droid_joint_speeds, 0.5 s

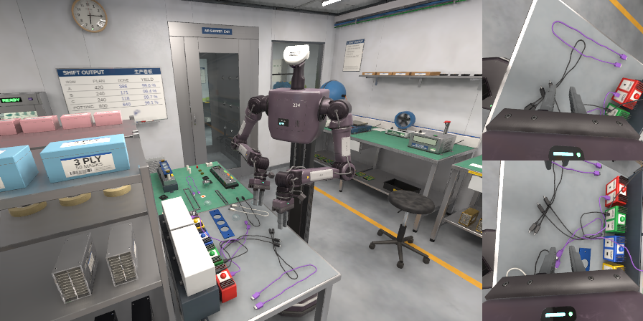R joints -2 32 -47 119 -7 -69 -9, 386 -43 155, 46 17 -87, 86 -34 38, 26. L joints 4 14 -35 102 24 -89 93, 465 131 140, 26 12 -96, 96 -15 24, 26. Torso joints 922. Base. Camera 1269 470 790, -77 -53 -36, -56 83 -2

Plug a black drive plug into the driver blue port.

[0.05, 0.02, -0.15, -0.06, -0.04, 0.03, -0.10, 0.77, 0.32, -0.25, -0.19, -0.69, 0.15, -0.23, 0.35, 0.76, 0.000, 0.000, 0.000, 0.000]
